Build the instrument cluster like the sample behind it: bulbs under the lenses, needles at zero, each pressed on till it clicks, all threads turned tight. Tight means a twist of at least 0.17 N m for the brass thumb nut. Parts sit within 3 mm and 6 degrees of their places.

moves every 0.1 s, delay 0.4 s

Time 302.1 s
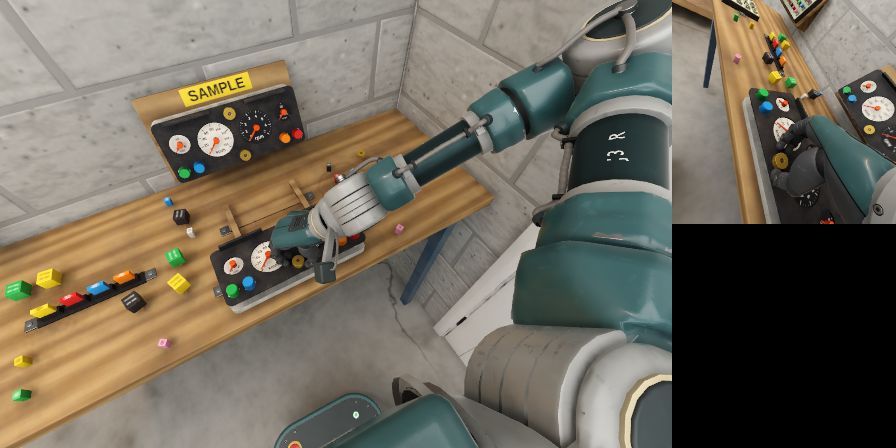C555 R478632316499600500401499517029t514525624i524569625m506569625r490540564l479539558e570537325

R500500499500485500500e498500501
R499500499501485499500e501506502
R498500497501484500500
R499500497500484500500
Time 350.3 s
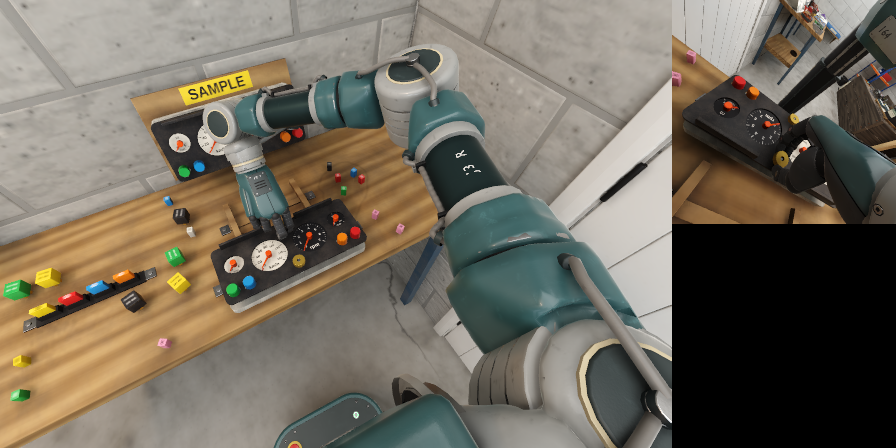C555 R467630337499600500529500404018t515531624i524564625m506564625r490540560l479540554e528556334

R500500499500554500500e547493492
R500500499500553501500r499501499l500501499
R500500498501550501500e534482490
R499499498501541500500
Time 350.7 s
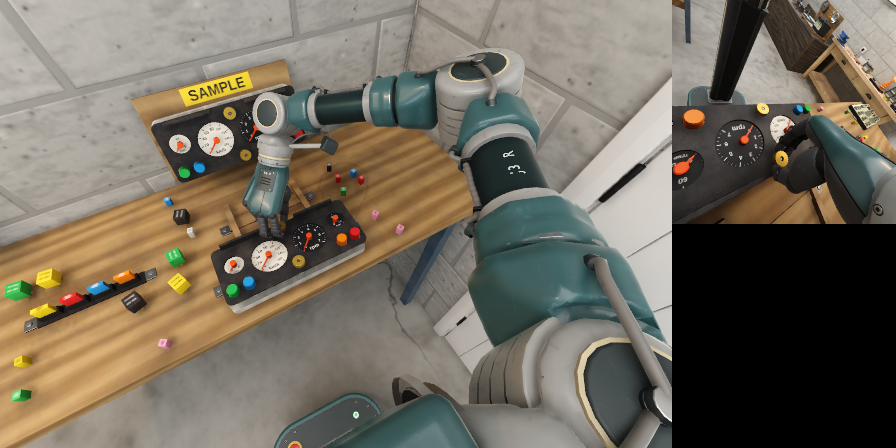C555 R467631338500600501450500413018t516531624i524563625m507564625r491541557l479541552e548557333

R499499498501530500500m499494498r500502499
R499500499501524500500e502476497
R499499499500524500500
R499499499500523500500
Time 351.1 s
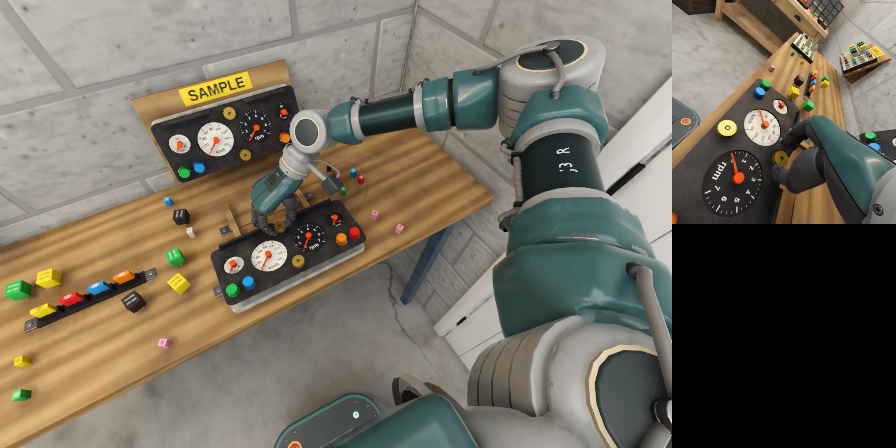C555 R467631338500600500405500468018t516531624i524563625m507563625r490541556l478542551e562550330

R499499499500520500500e488475499
R499499498500518500500e501495499
R499500498500518500500
R499500498500518500500t500512497e517528500
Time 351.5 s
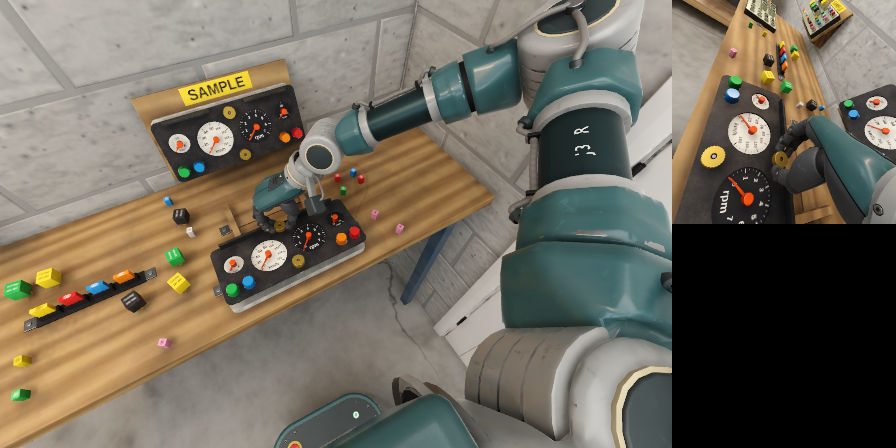C555 R467631337500600500400500503017t516530624i524563625m506563625r490543556l478542551e559536329

R499499498500518500500e518532499
R500500498501521500500e512532499
R500500498501533499500e505537501
R499500498500545499500
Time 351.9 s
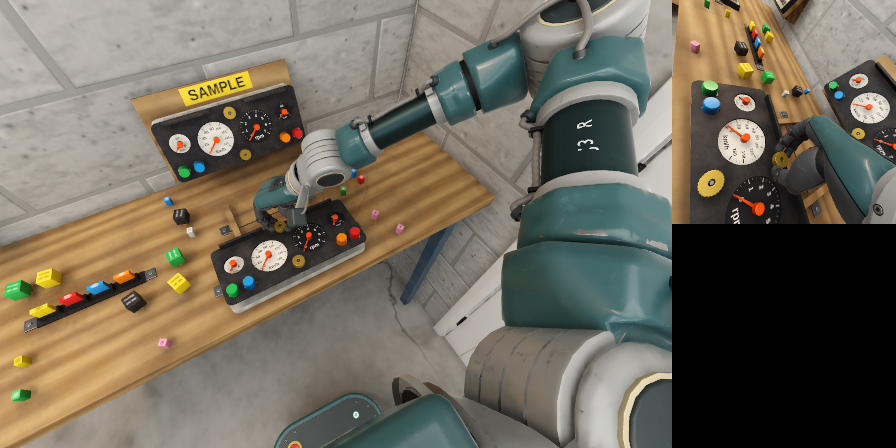C555 R467631337500600499404500529017t515530624i524562625m506563625r490543556l478542551e562541329

R499500499500552500500
R499500499501554500500e460517511
R499500498501554499500
R499500498500554499500e449507509
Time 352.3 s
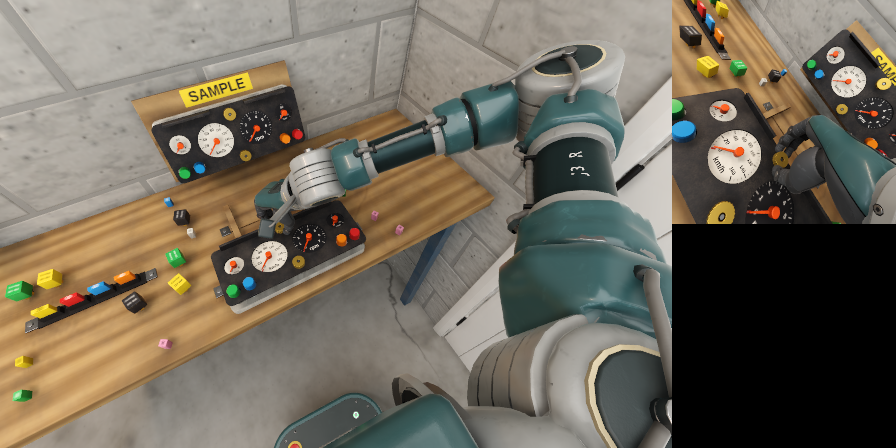C555 R467632337500600499429501570017t515531624i524563625m506563625r490543556l478542551e563556329

R499500499500555499500
R499500498500553499500e453506502
R499500498500542499500e463495501
R499499498500530498500e471489500
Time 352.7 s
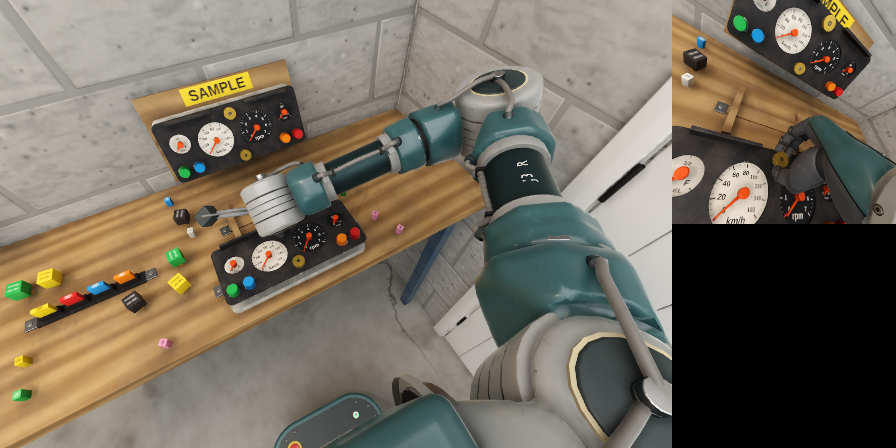C555 R467631337499600499501501600017t515530624i524563625m506563625r490543556l478542551e545562333

R499499498500516499500
hold
hold
R499499498500498499500t501508498i499496499m500495498
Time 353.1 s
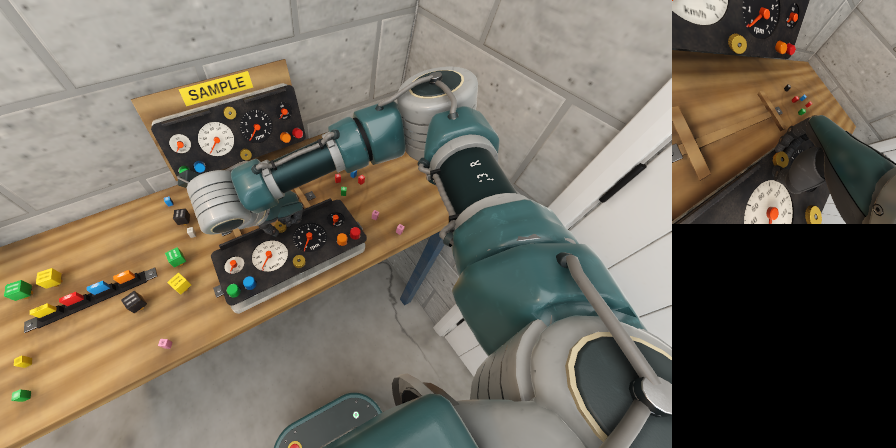C555 R467632337499600499561501579017t514531624i524563625m506563625r490543556l478542551e530561334

R499499498500495499500t500503499i500499499m500498499
R499499498500486500500t500499500i500501500m500501500e507492501
R500499499499475501500t500498500i500501500m500501500
R500499499499461501500t500498500i500501500m500502500
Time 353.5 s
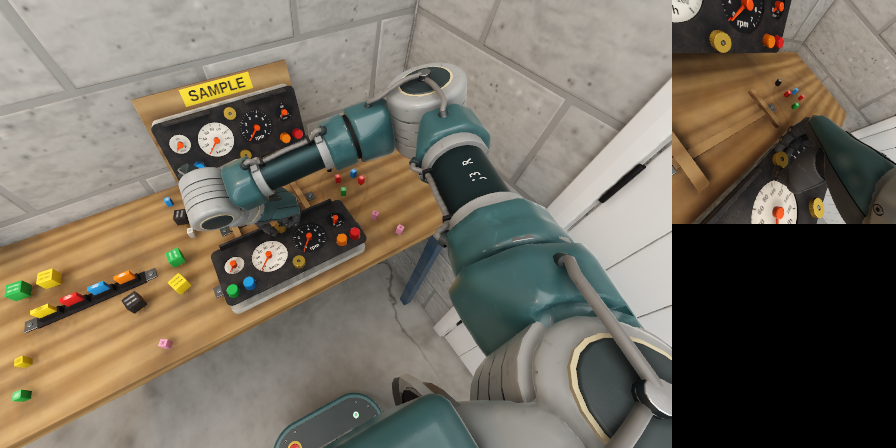C555 R467632336500600499564501577018t514531624i524563625m506564626r490543556l478542551e528561334

R500499499500450500500t500497500i500502500m500502500e538483500
R500500498501446500500t500497500i500503500m500503500
R500499498500445501500i500503500r500499501l500500501e550484493
R501500499500445500500t500498500r500498504l500498504
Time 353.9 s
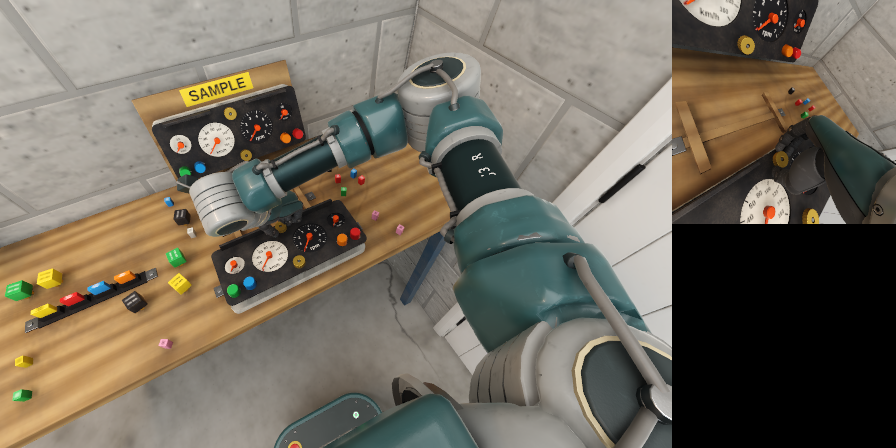C555 R467632337499600498531502595022t515529624i524565625m506566626r490543556l478542551e536557334

R501499499500445500500l500499503e544486488
R500499499500449501500m500500499r500499506l500499504e532483489
R499499499499453501500r500499505l500500503
R499500500499463501500r500500504l500500503e500471496
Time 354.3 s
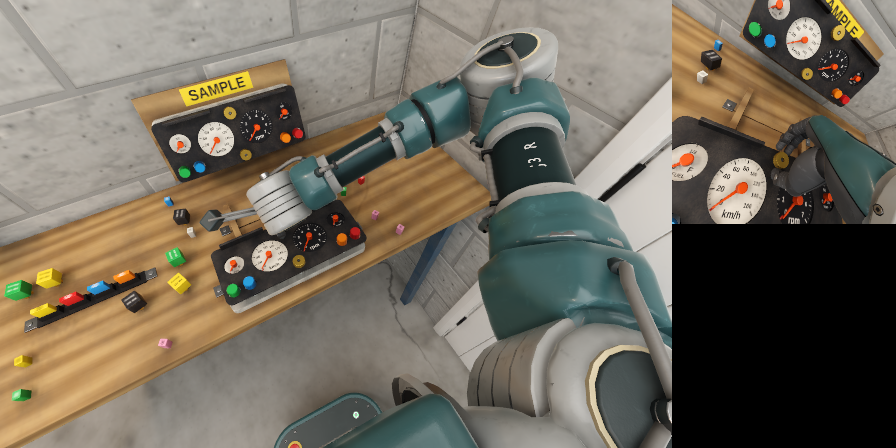C555 R467631337501600500451501587028t514526624i524568625m506569626r490542557l478541552e555550332

R498498501500477501500r500500502
R499499500500487501500r500500502l500500502
R500500499500490500500
R500500498500489500500l501499502
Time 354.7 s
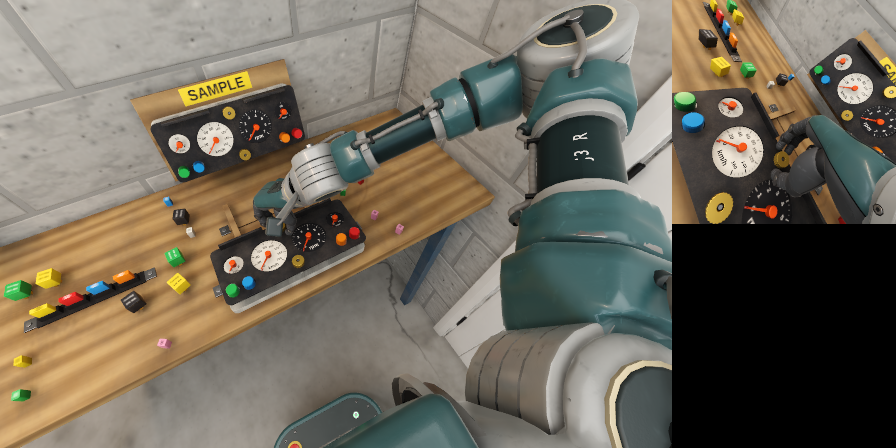C555 R467631336500600500407500536028t514525624i524568625m506569625r490540564l478540557e561540329

R500499500500490500500r500500501e479475499
R500499500500490500500e489490500
R499500499500489500500
R500501497500489500500
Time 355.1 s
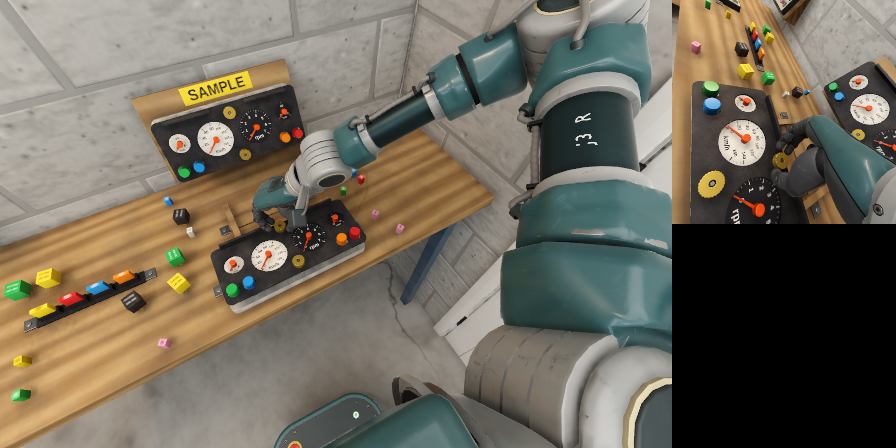C555 R467631337499600500402499518028t514525624i524568625m506569625r490540566l478540559e556532328

R501500497500489500500
R500500498500486500500
R499500499501477499500
R500500499501469499500
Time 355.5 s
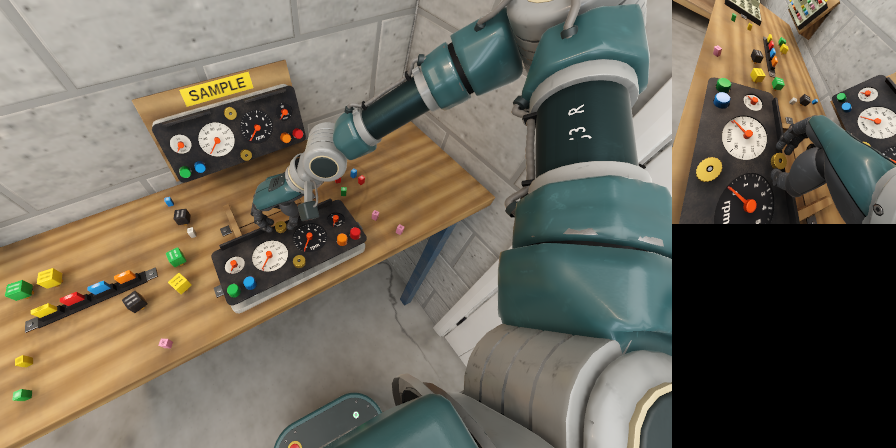C555 R467631337499600500400499503028t514525624i524568625m506569625r490540566l479540560e557534329

R500500499500464500500
R500500498500456500500
R499501498500448500500m501501501e467520509
R498501499500444500500
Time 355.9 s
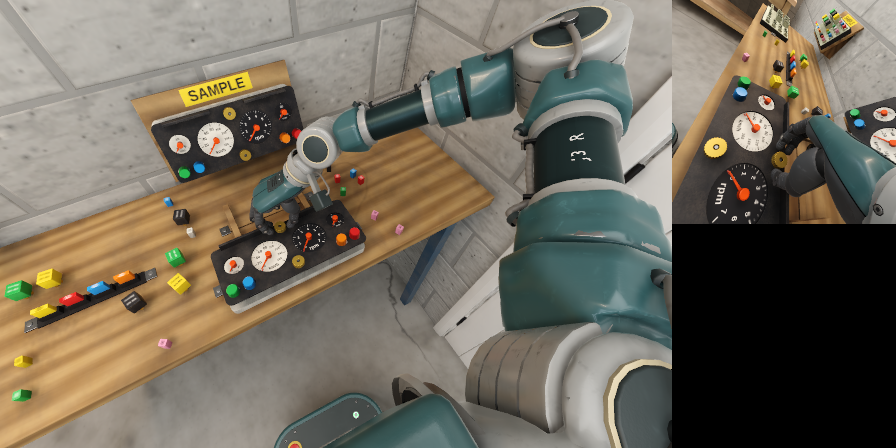C555 R467631338500600501404500471028t514525624i524568625m506568625r490540566l479540560e562548330

R498500499500444500500e450507508
R499500499500444499500
R499499499501444499500e449501502
R499500499501444499500
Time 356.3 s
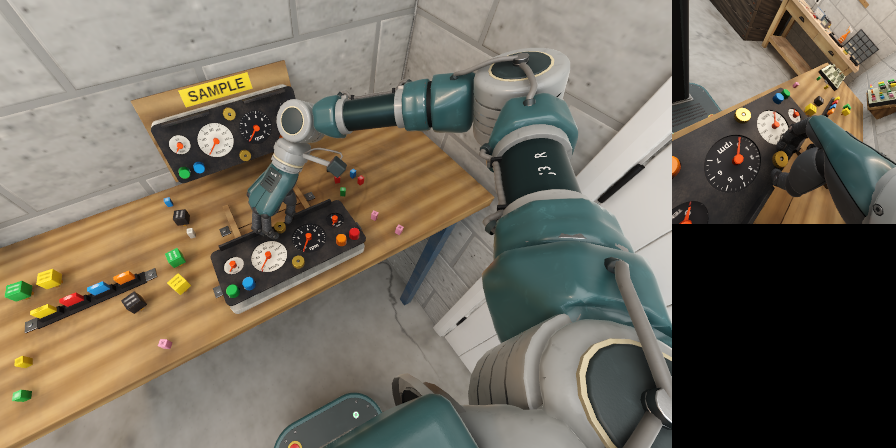C555 R467632337498600500448499414028t514525624i524568625m507569625r490540566l479540560e549558333

R499499499501444499500e456495497
R499499499501444499500
R499499500502445499500e471489497
R499500500502455499500
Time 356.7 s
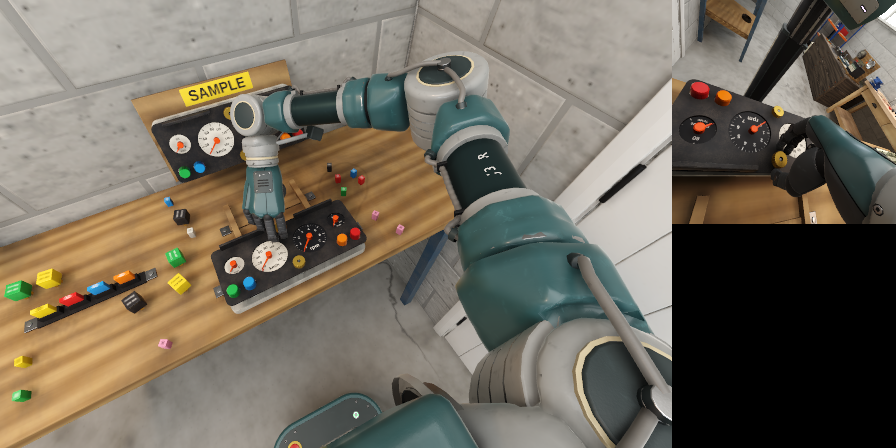C555 R467631337498600499529499404028t514525624i524568625m507569626r490540566l479540560e529558334

R499499499501468499500
R500499499501483500500
hold
hold
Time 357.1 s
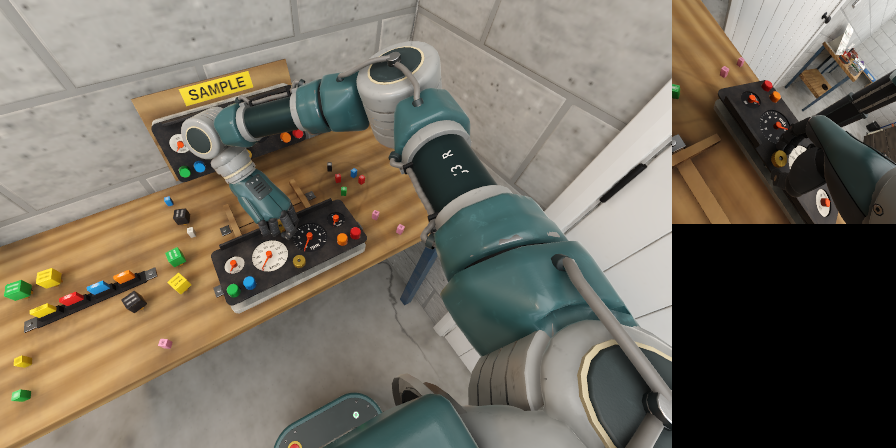C555 R467631337499600498590500456028t514525624i524568625m507569626r490540566l479540560e518554333

hold
R499500499t501502501i500497500m500496500
R500500499500501500500t501504501i500495500m500494500
R500500499500502500500t500505500i500495500m500494500
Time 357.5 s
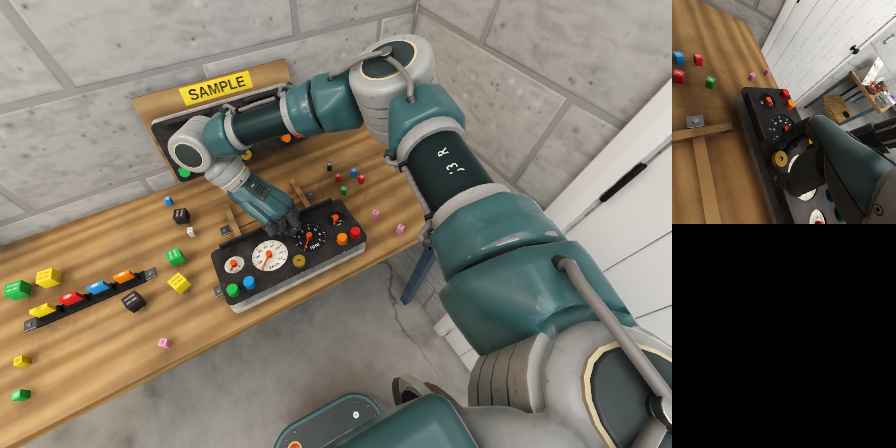C555 R467631337499600499594501465028t514525624i524568625m507569626r490540566l479540560e517553332

R500500499500503500500t500506500i500495500m500499500
R499500500500504500500t500504499i499499500m499498499r500500499
R499501500500504499500t501507498i499497499m499495498r500500497l500500498
R499501499500504499500t501508497i499496498m500494497
R499500499501506500500t501508497i499495498m500494497r500500497l501500497
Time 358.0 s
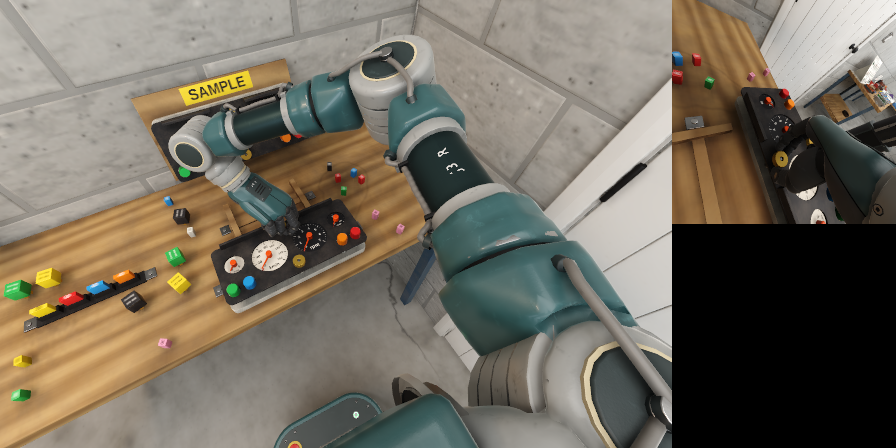C555 R467631337499600499593501463020t515529625i524564626m507565626r490540566l479540560e517554333

R500500499501518500500t501509497i499495498m500493497r500500497e504502501
R500500499500532500500i499494499r500500497l501501498
R500500500500544500500t502510498r500500497l500500498e516508503
R500500499501551501500t502508498i499495499m500494498r500500497l500500498
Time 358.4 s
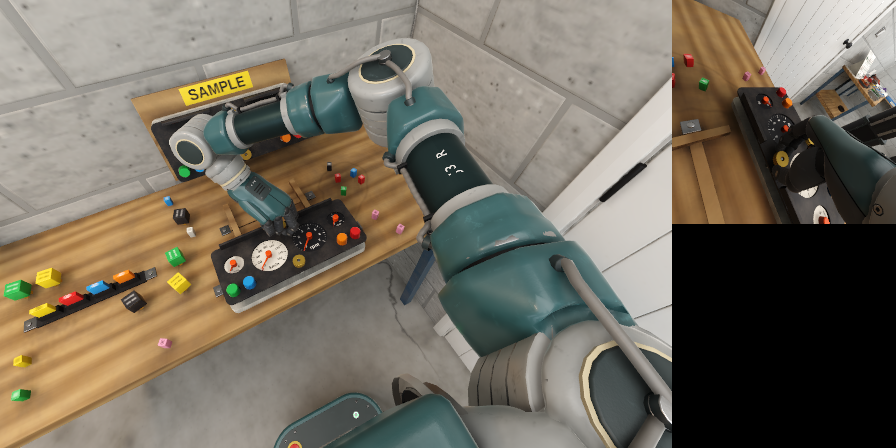C555 R467632337500600499590500457018t515531624i524564625m506565625r490540564l479540558e517554333

R500500499501553501500t502509498i499494498l500500498e533505504
R500500499500554500500r500501497l500501498
R500500499500554500500l500501498e545502500
R500500499500554501500l500501498
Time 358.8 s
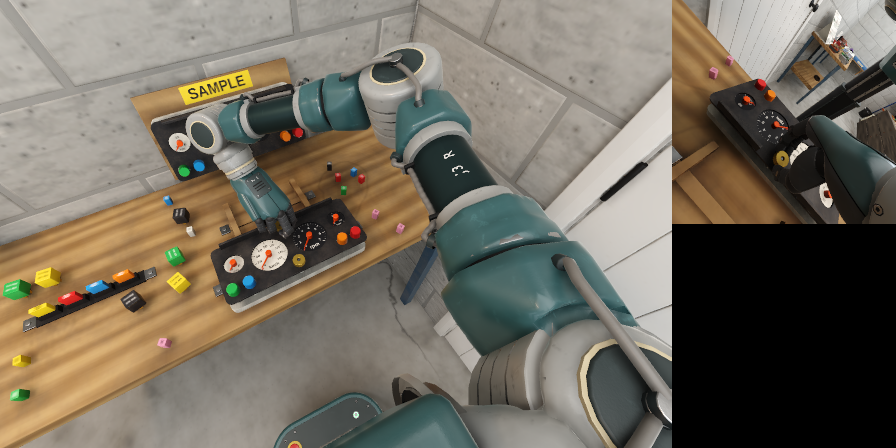C555 R467632337500600499557500418017t515532624i524564626m506565625r490540560l479540555e524557334

R500500499501554501500r499501499e549497495
R500500498501554500500
R500499498501553500500e543487491
R499499499501551501500t500508498i499496499m500495499r500502499
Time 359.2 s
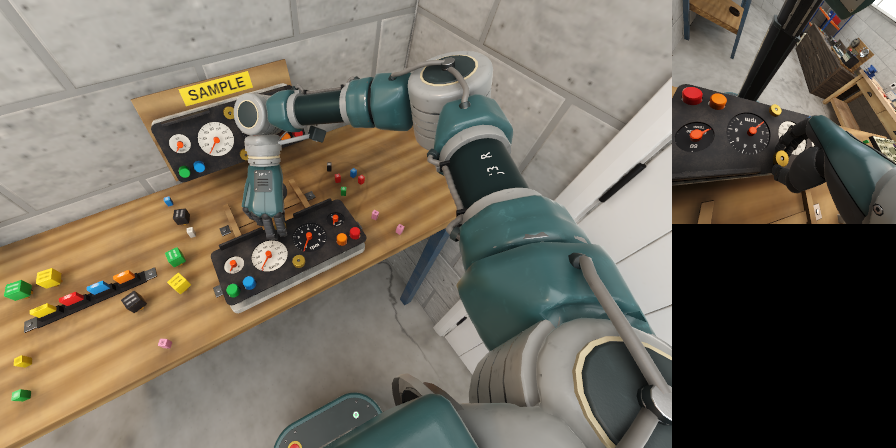C555 R467632338500600500479500402017t515532624i524564625m507564625r491541557l478541552e543558334

R499500498501541501500t500509497i499495498e520478493
R499499498500530501500t500510497
R499499499500525500500t501508498i499496499
R499499499500524500500t501507498i499498500m499497499
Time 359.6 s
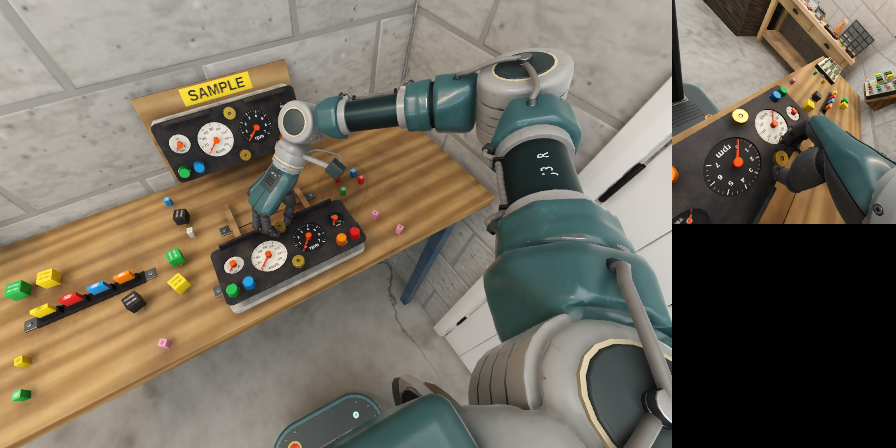C555 R467632338500600500415500447017t515531624i524564625m507564625r490542556l478541551e560553330

R499499499501523500500t501508498
R499499498500520500500t501507498i499497499e488475499
R499500498500518500500i499496499e501497499
R499500498500518500500t501508498
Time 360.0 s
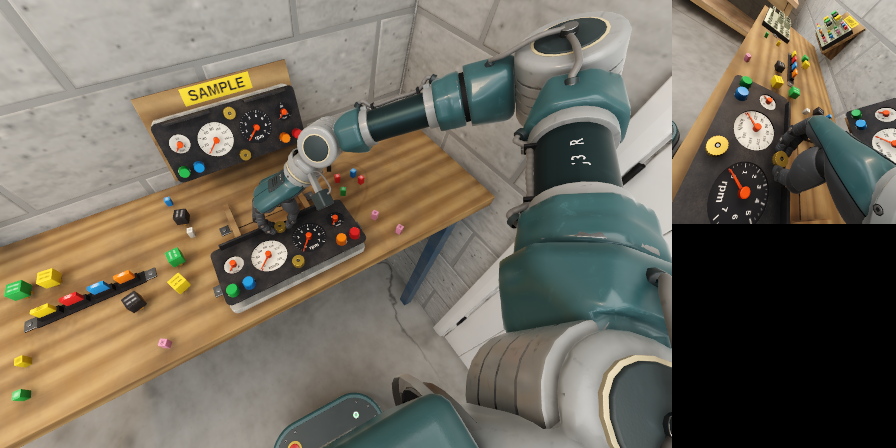C555 R467631337500600500400500490018t515531624i524563625m507564625r490543556l478541551e562542329

R499499498500519500500t501510498m500497499e518529499
R499500498500518500500t501508498i500497499
R499500499500521500500t502508498
R499500498501533499500t502507498
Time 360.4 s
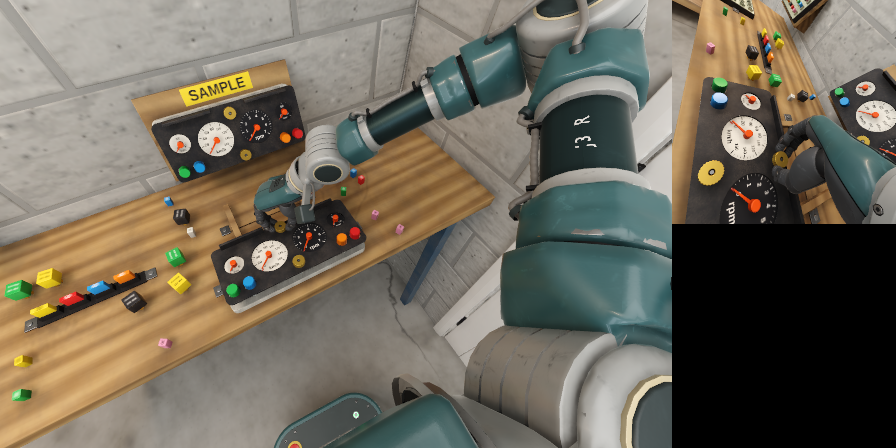C555 R467631337500600500403500522018t514530624i523563625m506563625r490543556l478541551e561538329

R499500498501543499500t502508498
R499500499501549500500t502509498i499496499m500496498
R498499499500553500500t502510497i499495499m500495498e463516511
R498499499500555500500t502511497
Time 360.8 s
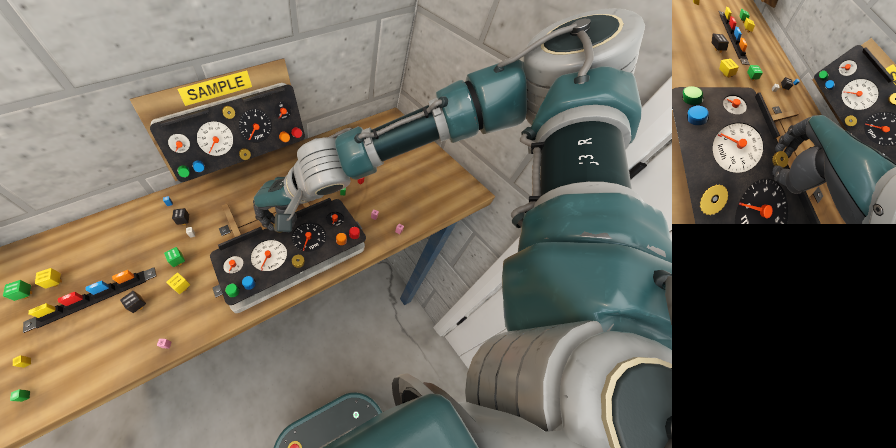C555 R467631337500600499413500549018t514531624i524563625m506564625r490543556l478541551e564549329

R498500499501555499500t502512496i499494498m500494498e449514508
R499500498501554499500t503513497
R499499498500553499500i499495499e455509502
R499499498500544499500e462497501
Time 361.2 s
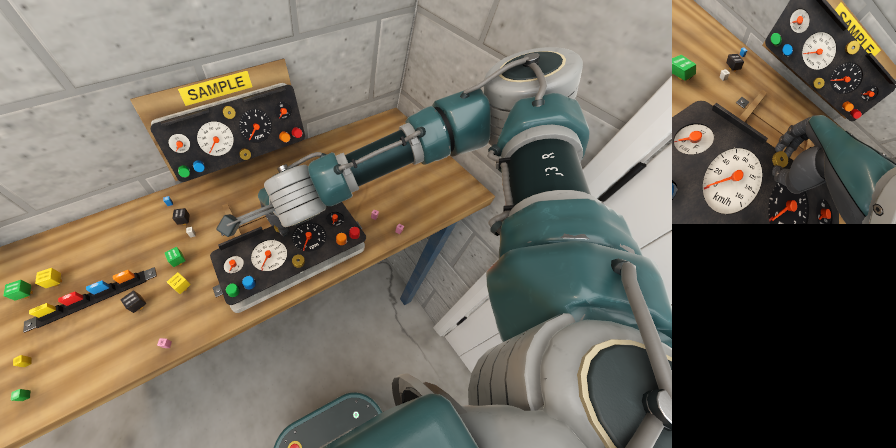C555 R467632337499600499469501595017t514530624i524563625m506563625r490543556l478541551e550558333

R498499498500531499500e471489500
R499499499500517499500
hold
R499499499499501500500
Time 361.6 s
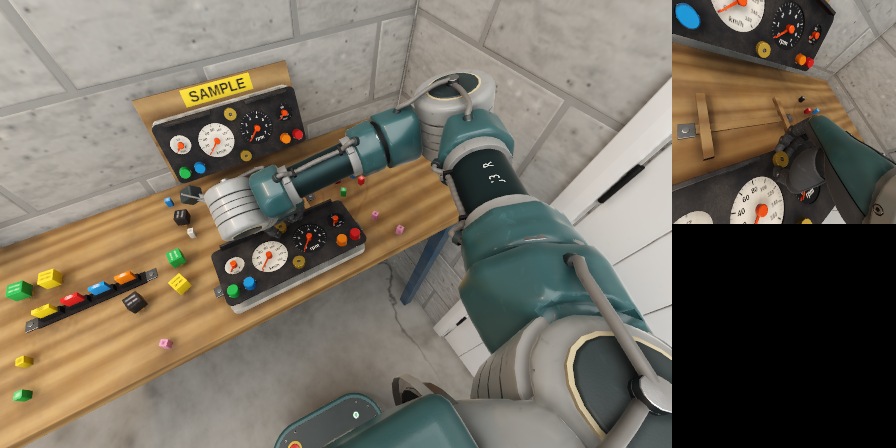C555 R467632337499600499546501589017t514531624i524563625m506564625r490543556l478541551e532562334

Rt503507498i499496498m500495498
Rt503506499i499496499m500496499
R499499498500498499500t501502500i500499500m500499500
R499499498500495500500t499500500i500501500m500501500e500496500
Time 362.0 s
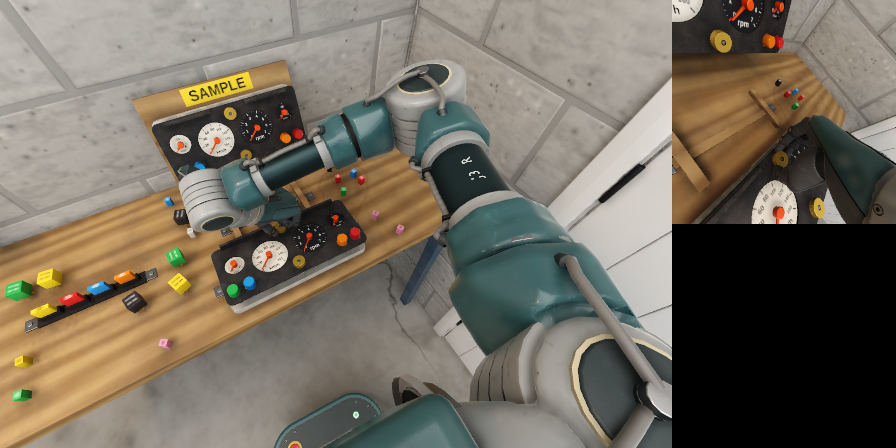C555 R467632337500600499564501577017t514531624i524563625m506564626r490543556l478541551e528560334

R499500499500487500500t500499500i500501500e507493501
R500499499500477500500t500498500i500501500m500501500
R500499499500463500500t500498500i500502500m500502500e524485501
R500499498500451500500t500496500i500504500m500504500r500499501l500500501
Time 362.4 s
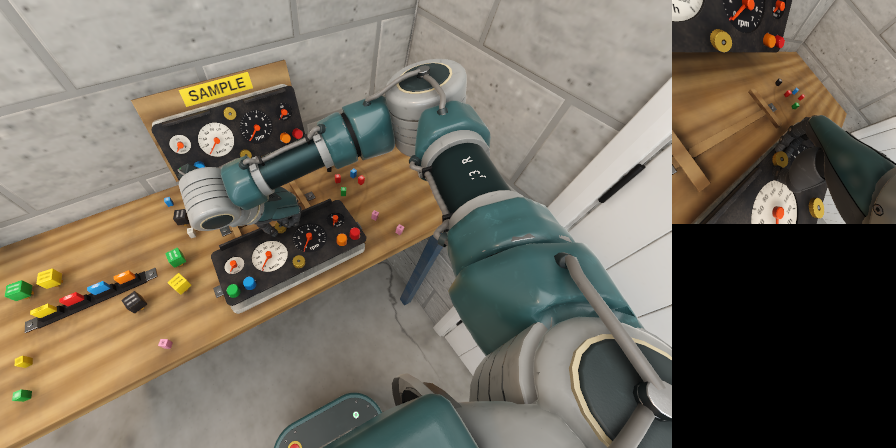C555 R467632336500600499563501578019t514530625i524564626m506565626r490543556l478541551e528559334

R501499498500446500500t501496500m500503499r500498504l500500503
R501500498500445500500l500499503e550486494
R500500499500444501500r500499506l501498505
R500499499500444501500t501500500l500499503e545485488
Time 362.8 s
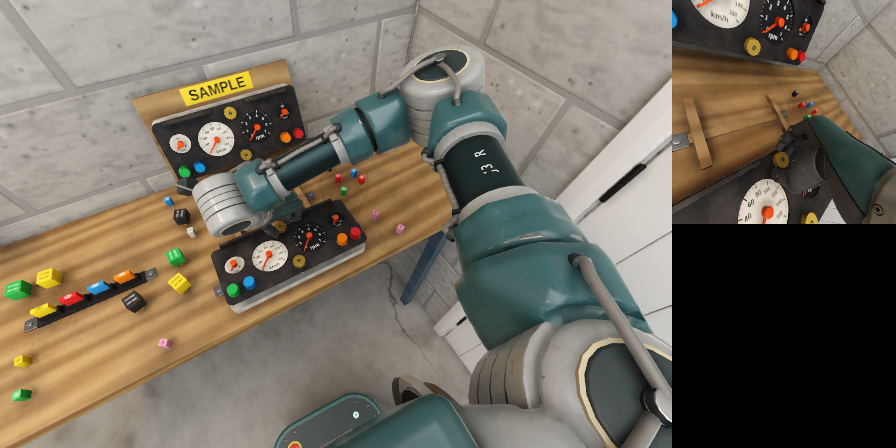C555 R467632337500600499524501597023t513528625i524566626m506567626r490543556l478541551e538554334

R501499499500448500500m500499500r500500504l500500503
R500500498499452500500r500500502l500500502e515474492
R499500499499461501500r500500502
R498498501500476502500l501500501
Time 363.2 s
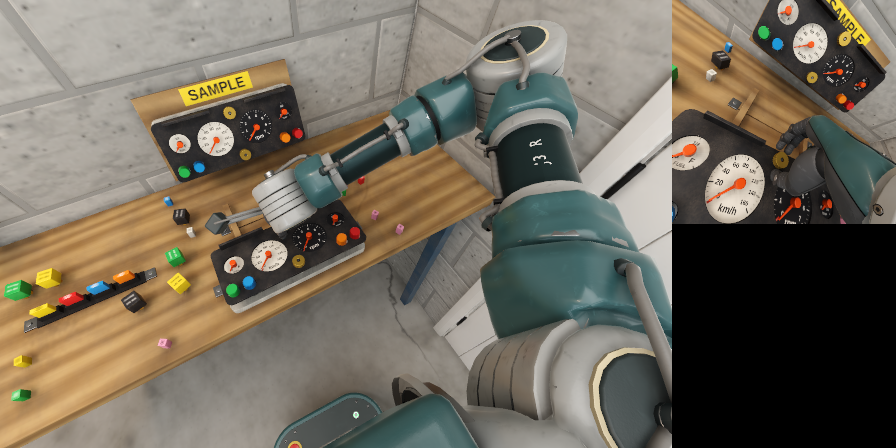C555 R467631337500600500444500583029t514525625i524569626m506569625r490541562l478540556e558547331

R499498500500487501500r500499501l501500501
R500499499500490500500r500499501
R500500499500489500500l500499501
R500500500500489500500e482482500
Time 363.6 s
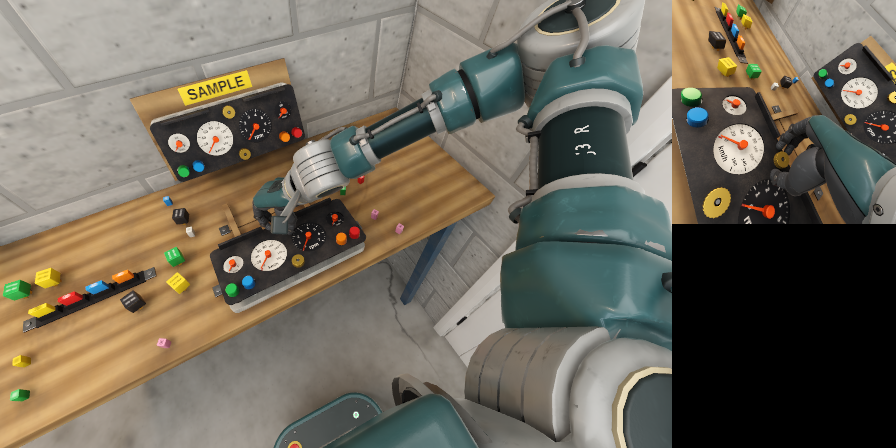C555 R467631337500600500405500532029t515525625i524569626m506569625r490541565l478540558e560536329

R500499500500490500500e494497501
R500500498500490500500
R500501497500489500500
R500500497500489500500
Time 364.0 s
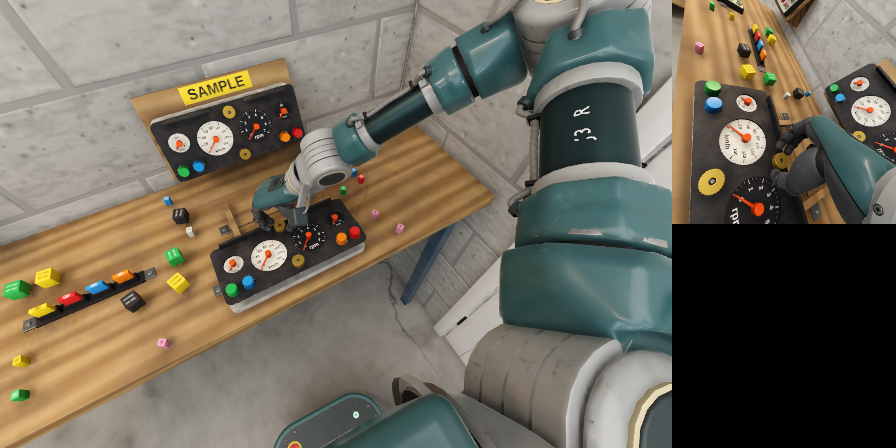C555 R467631337499600500401499516029t515525625i524569626m506569625r490540566l479539560e553528328

R500500498500486499500
R499500498501477499500
R500500499500469500500
R500500499500464501500
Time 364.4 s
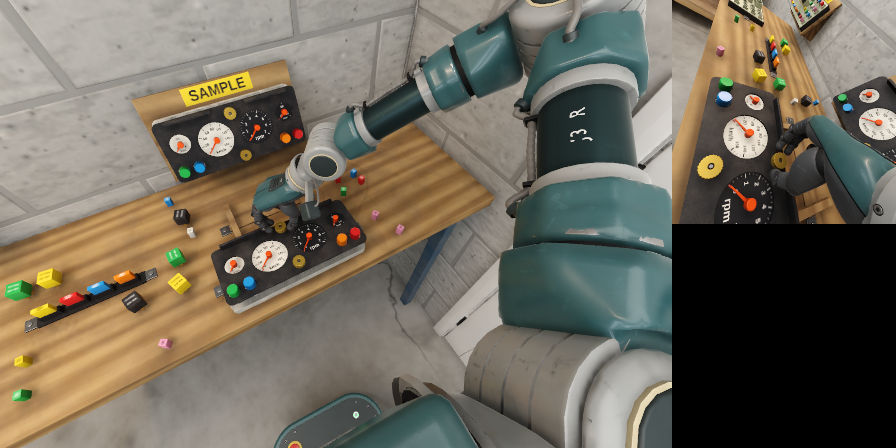C555 R467631337499600500400499501029t515525625i524569626m506569625r490540566l478539560e559537329

R500501498500456500500
R499501498500448499500m501502501e464520510
R498500499500444500500
R498499499500443500500m500501500e449506508
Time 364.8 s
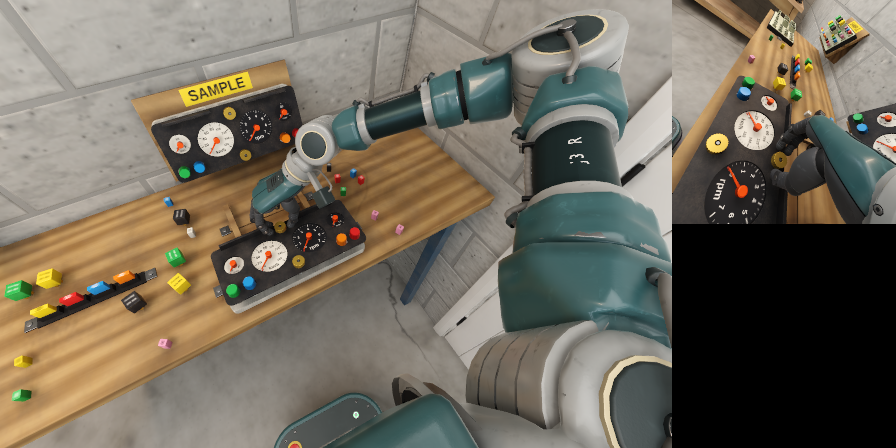C555 R467631338499600500406499465028t515525625i524569626m506567625r490540566l478539560e561551330

R499500499501444500500
R499500499501444499500e448501502
R499500499501444499500
R498499500501444499500e455496497
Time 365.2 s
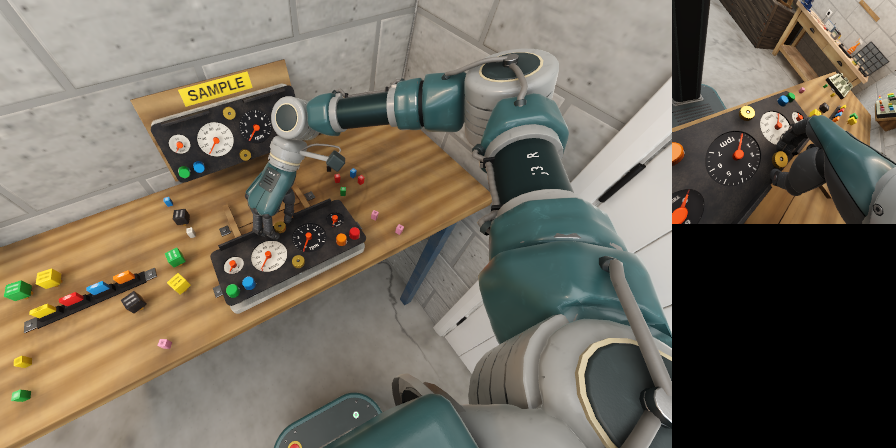C555 R467632337498600499467499406029t515525625i524569626m507569626r490540566l478539560e544558334

R499500499501444499500
R500499499502445499500e470491496
R500499500502455499500
R499499500501468499500
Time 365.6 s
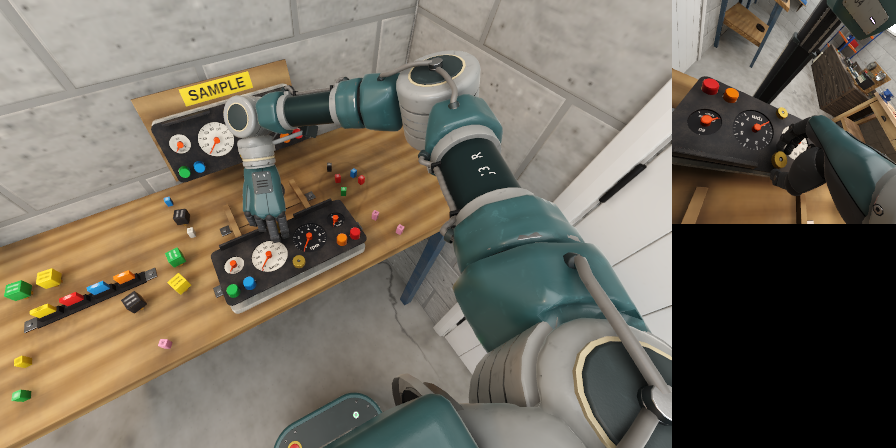C555 R467632337497600498539499408029t515525625i524569626m506569625r490540566l478539560e525557334

R500500499501483500500
R500500499501495500500
hold
R499499499
